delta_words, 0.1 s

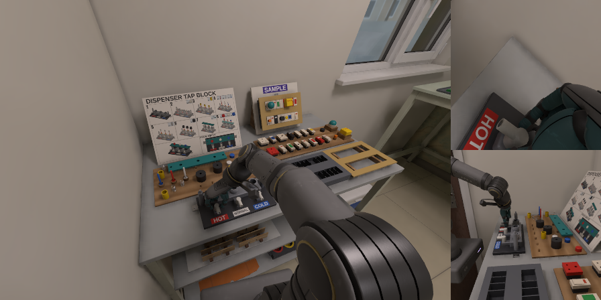R -28 493 329, 0 100 0, -99 0 -14, 15, tips 13 20 105, 13 59 106, 6 37 60. Camera 539, 0 62 79, 100 0 0

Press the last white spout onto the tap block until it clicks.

R up 1 open 1t500499500i500501500m500500503
